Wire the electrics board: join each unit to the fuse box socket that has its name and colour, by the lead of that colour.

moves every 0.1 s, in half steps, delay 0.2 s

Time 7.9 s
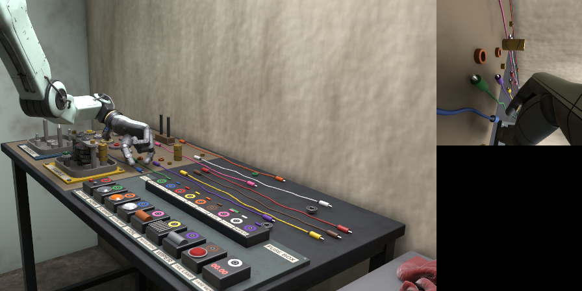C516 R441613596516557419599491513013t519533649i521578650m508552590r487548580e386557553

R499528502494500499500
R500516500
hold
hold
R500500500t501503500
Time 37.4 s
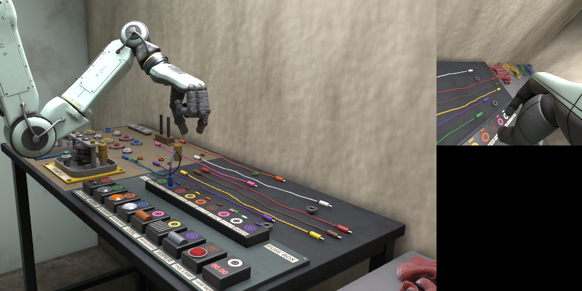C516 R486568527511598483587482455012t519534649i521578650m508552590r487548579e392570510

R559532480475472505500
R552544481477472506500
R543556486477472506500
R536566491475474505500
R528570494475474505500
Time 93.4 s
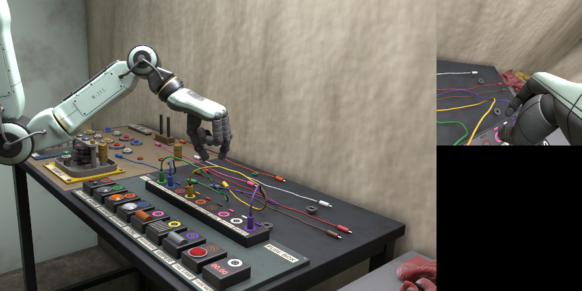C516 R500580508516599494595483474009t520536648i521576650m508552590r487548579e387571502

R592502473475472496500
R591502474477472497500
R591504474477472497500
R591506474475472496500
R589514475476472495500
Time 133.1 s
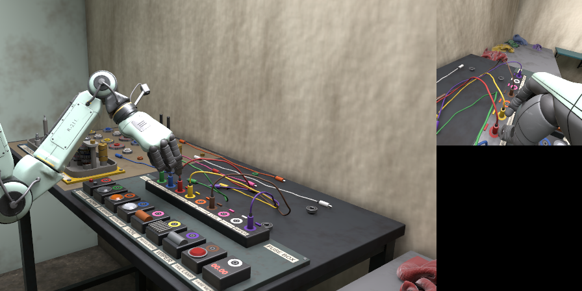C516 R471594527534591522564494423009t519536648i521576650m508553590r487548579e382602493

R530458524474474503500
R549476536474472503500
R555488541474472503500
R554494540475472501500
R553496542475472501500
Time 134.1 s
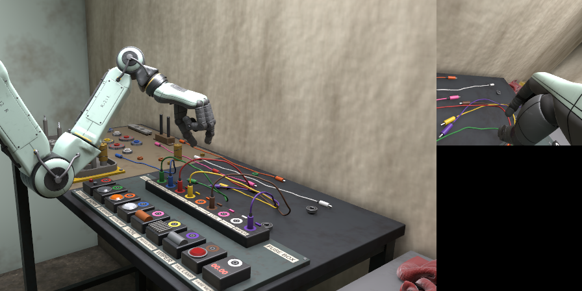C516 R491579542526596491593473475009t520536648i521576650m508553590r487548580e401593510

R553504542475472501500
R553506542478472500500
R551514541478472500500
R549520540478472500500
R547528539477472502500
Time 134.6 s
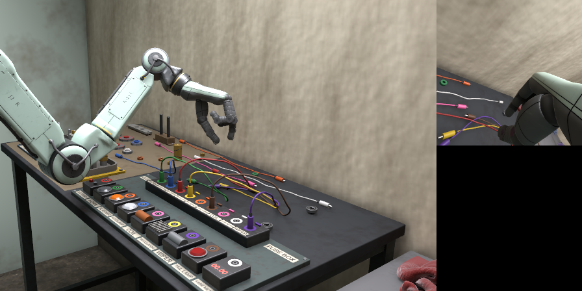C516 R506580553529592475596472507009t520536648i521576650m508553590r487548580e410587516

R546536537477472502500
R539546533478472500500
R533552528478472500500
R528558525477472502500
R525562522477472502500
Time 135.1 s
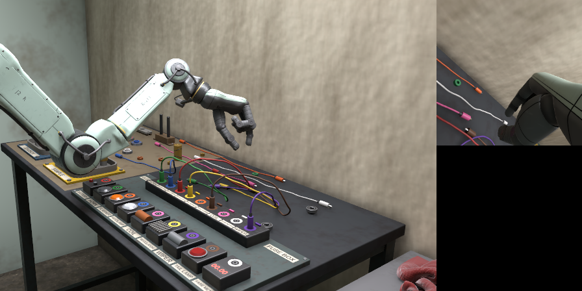C516 R519588562535586462591480537009t520536648i521576650m508553590r487548580e415583520

R518566518482476500500
R510562512488482501500
R503540504
R500514500500498500500
hold
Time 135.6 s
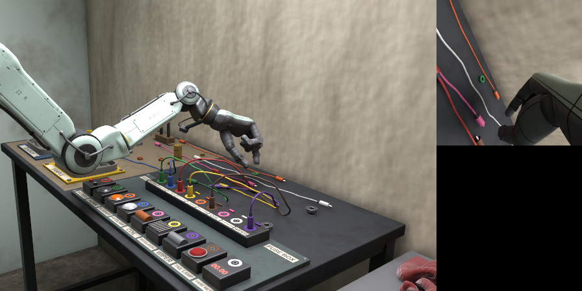C516 R526603567543578454580491560009t520536648i521576650m508553590r487548580e415583520

hold
R498512504492500494500
R496522507484500487500
R496528509481500484500
R497530510479500483500
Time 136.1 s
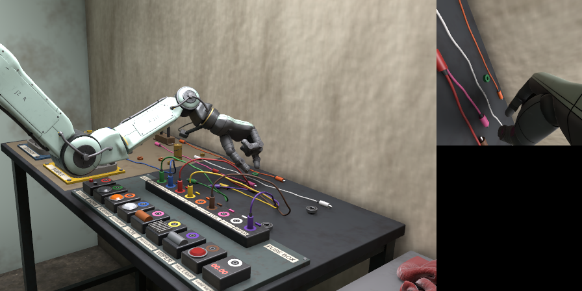C516 R526606567545576452579491560009t520536648i521576650m508553590r487548580e415583520

R498532508478500482500
R497528505479500483500
R497528505488500489500
R498528504494498495500
R504518506495496497500
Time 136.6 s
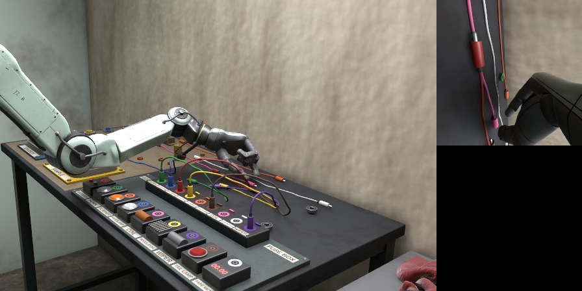C516 R526613569555557439578491562009t520536648i521576650m508553590r487548580e411584523

R505508507493494496500
R503504504496494496500
R496506498497498496500
R496502496
hold
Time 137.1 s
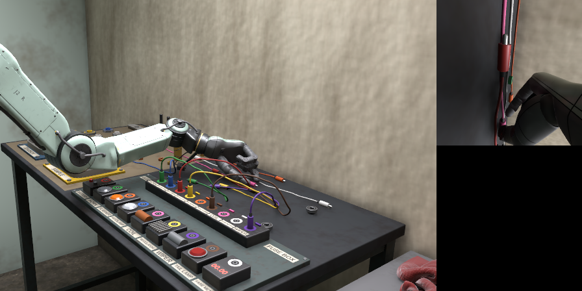C516 R527617570560551438575491565009t519536648i521576650m508553590r487548580e410584523

hold
hold
hold
hold
hold
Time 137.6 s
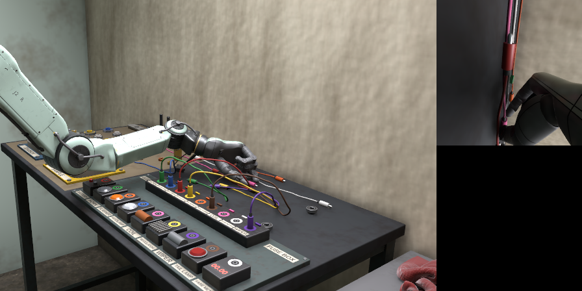C516 R526618570560550437575491565009t519536648i521576650m508553590r487548580e410584523

R500506500t500504500i500498500
R500510500t500505500i500496500
R500510500t501505500
Rt502505500i500496500
Rt503505500i501495500
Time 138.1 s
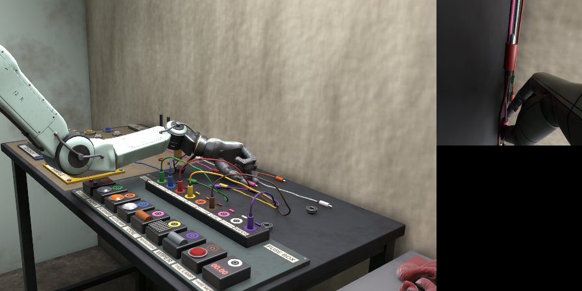C516 R526618570560550437575491565007t517538649i521574650m508553590r487548580e410584523

Rt503505500
Rt503505500i501494500
Rt502501500i500496500
Rt503504499i501494498m500500499r500500499
R501506498t503508497i502491496m500500496r500500497
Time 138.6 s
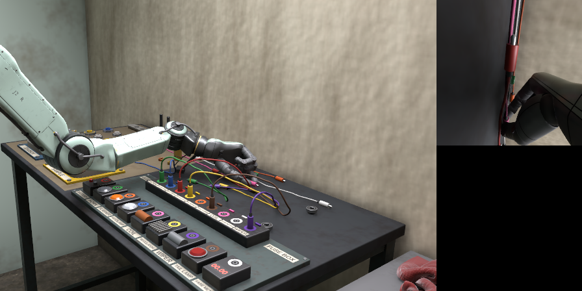C516 R526618570560549437575491565001t517542649i521571651m508553590r487548580e410584523

Rt503511496i502488495r500500496
R498504499i502489496m500500496
R498500499m500500496r500500497
R498496499t502509498m500500496r500500497
R500490500t502508498i502491497m500500496r500500497
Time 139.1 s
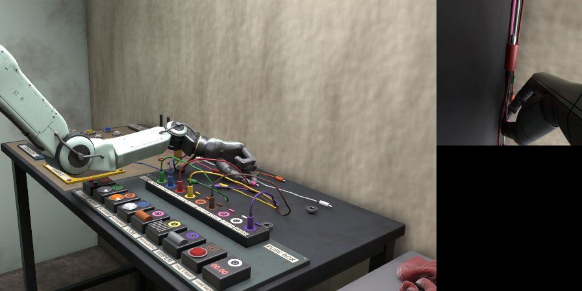C516 R526618570560549437575491565000t518544648i521570650m508553586r487548576e410584523

R500482500t502505499i501494499m500500496r500501497
R500474500t501505499i500496499r500501497
R500472500i500495499r500502498
R500480500m500500501r500501500
hold
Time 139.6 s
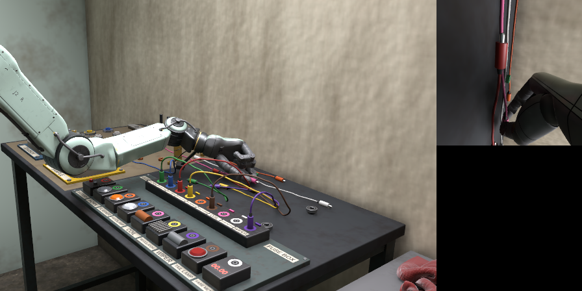C516 R526615570560550437575491565000t519543649i522570650m508553579r487549571e410584523

hold
hold
R510478494508500506500
R520454488515500514500
R523442485521500517500t500506498i501494498
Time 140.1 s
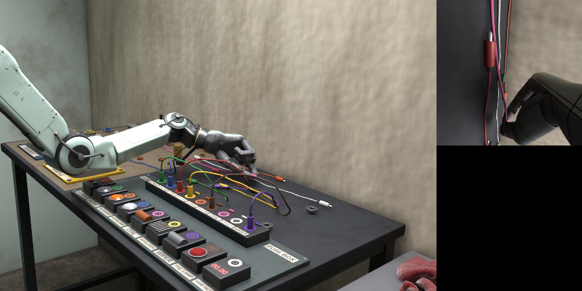C516 R526612570560551438575491565000t519542649i521570651m508553580r487550571e410584523

R525442486522500518500t500507498i501493498m500500499r500500499
R525442486521500520500t500508498i501492498m500500498r500501498
R526442488522502518500t501509497i501491497m500501497
R530432504523510512500t502510497i502490497m500501497r500501498
R530422520525518508500t502509497i502492497
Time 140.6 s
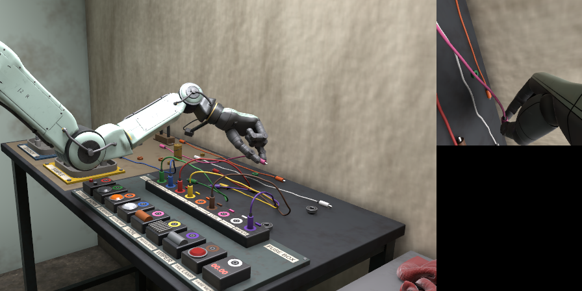C516 R532597566550571450577491564000t517543649i521569650m508553579r487551570e417581521

R521414515527522505500t501508498i501493498
R509410496528524503500t501504499i500496499
R496410476528524503500m500499502r500499501
R488412461525524504500t502505499i501495498m500499503r500499502
R482420446525524504500
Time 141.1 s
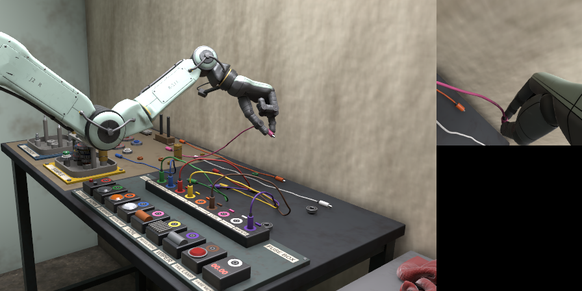C516 R537575568537585462587482545000t517543648i522569651m508554577r487551568e429569526

R477426439526524502500t501506498i501494498
R471440429525524504500t501507498i501493498m500500499
R465454422525524504500t501508498i501492498m500501498r500501499
R464472417525526504500t501509497i501491497m500501497r500501498
R463484414525526504500t502510497i502490497
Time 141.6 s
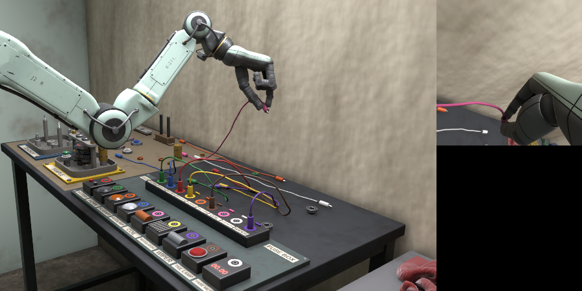C516 R530556552528593478595476519000t518543648i522569650m508553579r487550570e433567523

R458492410525526504500i501490497
R457496407526524502500r500500499
R457502407524524501500
R457508407523526503500
R458522410525526504500
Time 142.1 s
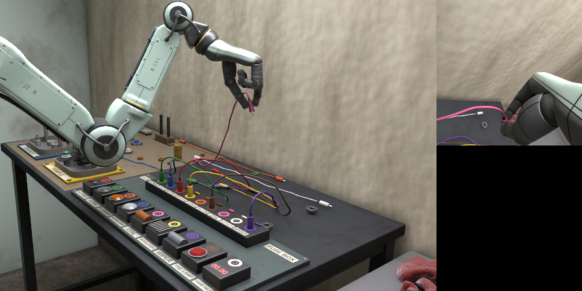C516 R519552529524597497597476490000t517543648i522569650m508554576r487551568e432574511

R461536413526526502500
R465554422524526501500
R469568433524524501500
R474578444524524501500t502508498i501492497m500500499
R479582453524526501500t502505499i501495499m501500500
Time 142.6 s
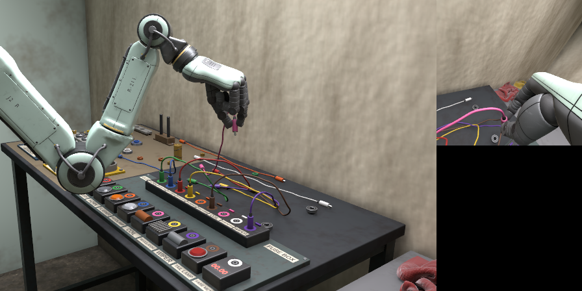C516 R508561507525596515591482462000t517543648i522569650m508554576r487551568e424585496

R480590459524526501500t502504499i501496499m500499502r500500502
R484596461525526499500m500499503r500499503
R487596469525524499500t501505499m500499503
R491592478523522498500m500500502r500499502
R498580490516518499500t501507498i500494498
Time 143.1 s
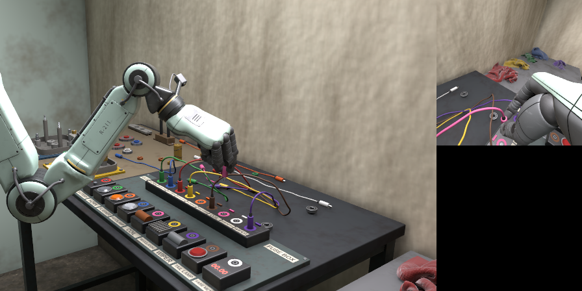C516 R503586495530590532579495439000t518543649i522569651m508553578r487551570e402598485

R503562499510512498500t501506498i500495498
R504534502505506498500i501494498r500500499
Rt502504499i501496499
R500500500r499500500
Rm500500501r500500501
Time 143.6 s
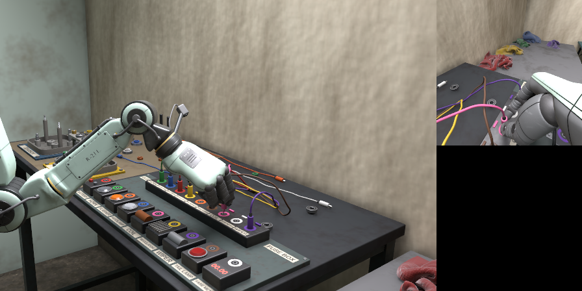C516 R503602494535585538571502430000t517543648i522569650m508553580r487550571e387602482

Rt501505499
Rt501506498i501494498
R496502498505500498500t501507498i501493498m500500499r500500499
R496504496511502496500m500500498r500501498
R497508496508502497500t501507498m500500497
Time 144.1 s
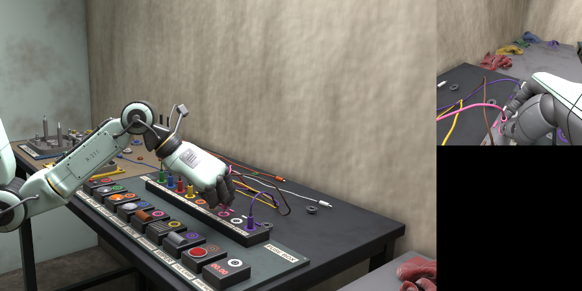C516 R503602494536585539571502430000t518543648i522569650m508553581r487550571e387602482

R501510498
R500508500
R496504500
R496504503t502508498i501492497m500501499r500500499
R497506505t502509498i501491497
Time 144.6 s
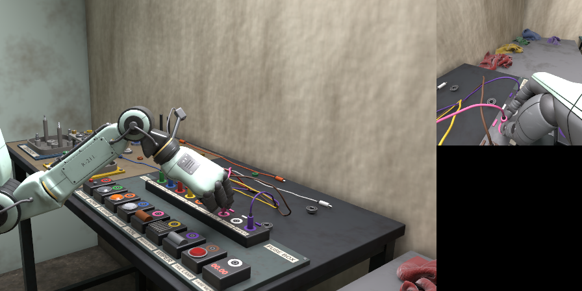C516 R503603493537583542571504429000t518543648i522569650m508553578r487551569e384602482

R500506504t502511497i501489496r500501499
R504506502t502513496i502488496m500500499r500501499
R504506497t502514496i502487496
R500506496t502516495i502486495
R498508499
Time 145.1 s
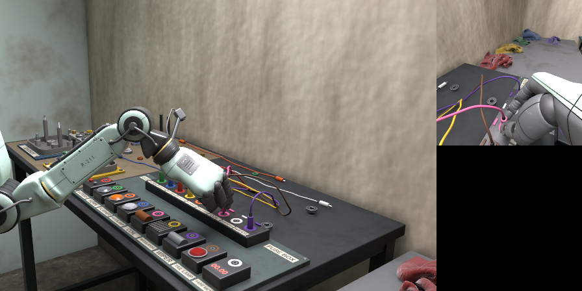C516 R503604494537583542571504429000t518544648i522568650m508554576r487552568e384602482

R497508501
R499510502
R501512503
hold
hold
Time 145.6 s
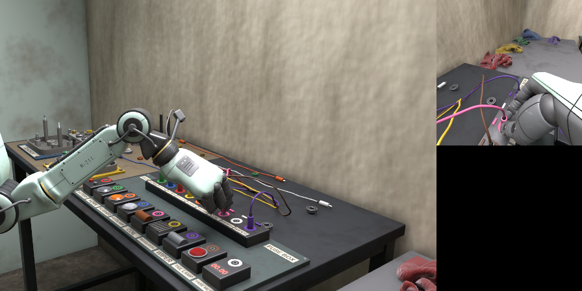C516 R503604493538582542571504429000t518544648i522568650m508554576r487552568e384602481

R501506503495500506500t502511496i502489496
R501502503488500510500t501504499i501496499
R504498504479500514500t500499500i500501500
R505496507470498520500
R504490509467498521500
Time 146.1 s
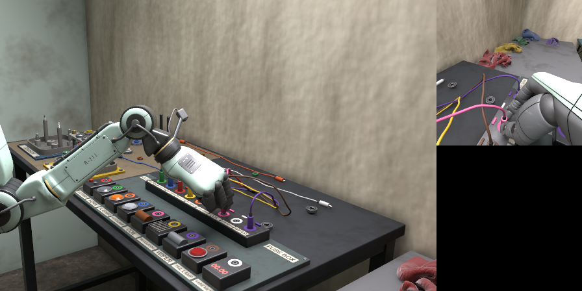C516 R503604493534586537570503429000t518543648i522568650m508554576r487552568e386602482

R505484507470500520500t500499500i500501500
R503486504482500513500t500497500i499503500
R499494502493500505500t501494500i499505500m500499503r500498503
Rt501496500m500498505r500499506
R500500500t501498500m500499509r500499506
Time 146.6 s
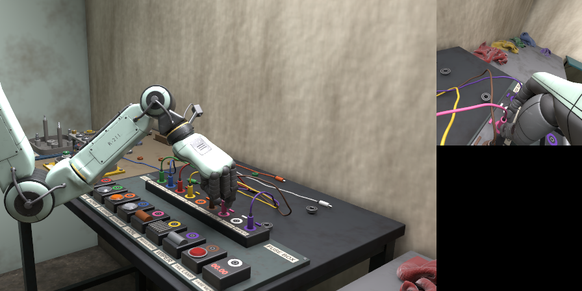C516 R503602494519597516571497429003t518540649i521571650m508554576r487552568e399599487

Rr500499507
Rm499501505r500498505
Rm499500503r500498505
R502500501m500500503
hold
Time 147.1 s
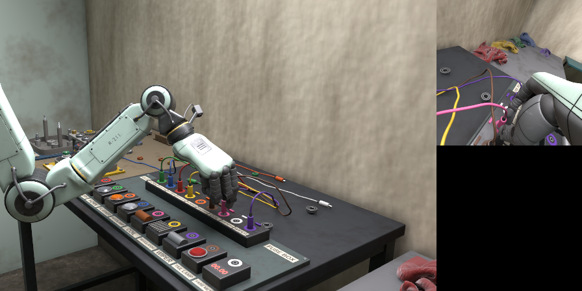C516 R503602494519597515571497429008t519537649i521575650m508553586r487549578e399598488

Rm500500502
hold
hold
R504488506t501503500i501496500m500500501
R508476511t501505500i501495500
R507482508i501495500
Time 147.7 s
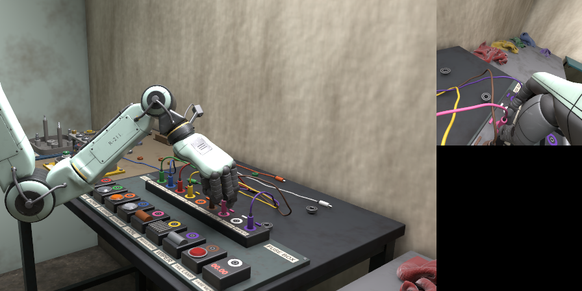C516 R503602494519597515571497429007t519537649i521575650m508552589r487548580e399598488

Rt500504500i500495500
Rt500504500i500495500
R498502499t500504500i501495500
R496508498t500504500i501494500
R496512496t499500500i500498500
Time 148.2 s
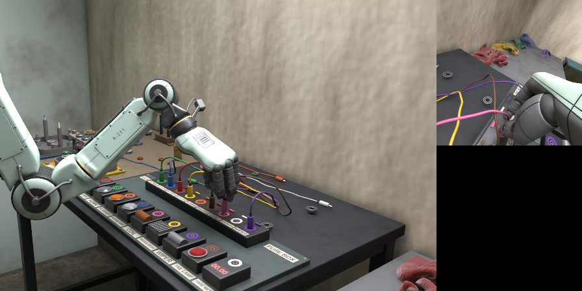C516 R505599496519597515571497429000t520544649i522567651m508552590r487548580e402597489

R496518494t500506498i501492497m500500499r500500499
R497526496t501513496i502487495m500499496r500500497
R498532499t501510497i502491497r500500496
R498534499t500508498i501492498m500500496
R498530499m500500497r500501497
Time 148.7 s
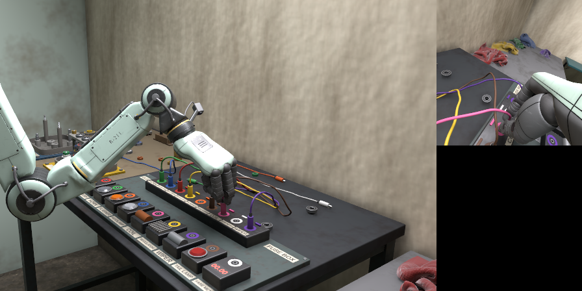C516 R504602495520597516571497429000t520545649i522564650m508552587r487548578e400598488

Rm500501497
hold
hold
R498520499t500506498i501494498m500500501
R500512500t500500499i500501499m500500503r500500502
R500506500t499494500i498510500m500500506r500499505
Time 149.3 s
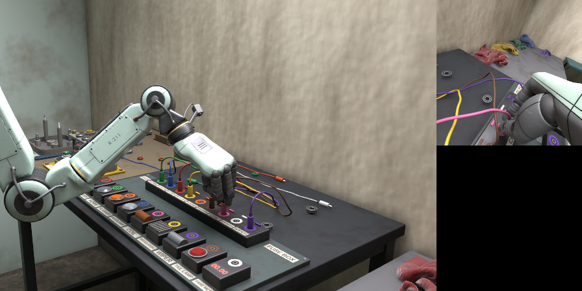C516 R504602495521596516571496430000t520545649i522564651m508553583r487549574e399598488

R498498499t499492500i498512499m500500506r500499505
R488478489t499492501i498512500
R476454481498498499500i499505500m500500501
R472438479491488500500t500499500
R479430485484478501500
